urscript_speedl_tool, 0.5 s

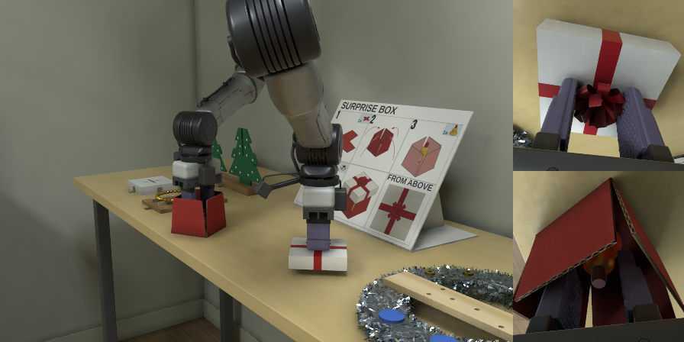R -132 313 1155, 0 100 1, 76 -1 65, 34. L 108 316 928, 0 100 0, 14 0 99, 37. Base. Camera 368, 0 20 98, 100 1 0

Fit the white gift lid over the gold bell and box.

speedl(in_tool([0.077, 0.074, -0.134, 0.00, 0.00, -0.01]), a=5) # right
rq_move(163) # right
speedl(in_tool([0.184, 0.130, -0.111, 0.00, 0.00, 0.21]), a=5) # left
rq_move(163) # left
set_base([0.000, 0.000, 0.000])
